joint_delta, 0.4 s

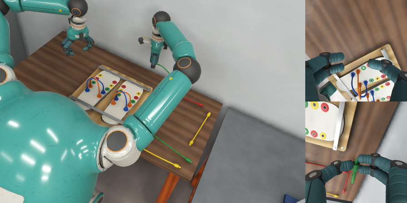R joints 140 48 -100 69 -64 87 -153, 615 -111 910, -1 -2 -100, 95 32 -1, 6, tips 0 -13 129, 12 11 130, -12 10 131. L joints 131 76 -79 113 -72 97 33, 468 199 928, 1 8 -100, 83 -56 -4, 43, tips 0 31 130, 12 -29 130, -12 -29 130. Torso joints 329. Base. Camera -280 -398 1752, 62 17 -76, 43 -89 15

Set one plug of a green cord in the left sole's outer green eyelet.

R589476480460559572813494t500505497i500496498m500495498 L520381480423478508554499t500500499i500500500m500500500 T499 B500500500
